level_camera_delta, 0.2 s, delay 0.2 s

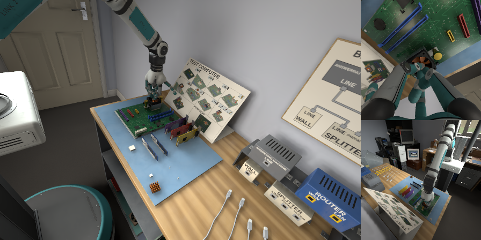R -60 485 778, 0 100 0, -61 0 79, 6, tips 0 -10 147, -20 7 93, 7 9 147, -7 9 147, -110 -36 130. Base. Camera 581, 11 62 77, 99 -17 0

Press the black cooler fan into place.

R499513499500500500498i500500500m498499500r502499500l499500499 B500500500
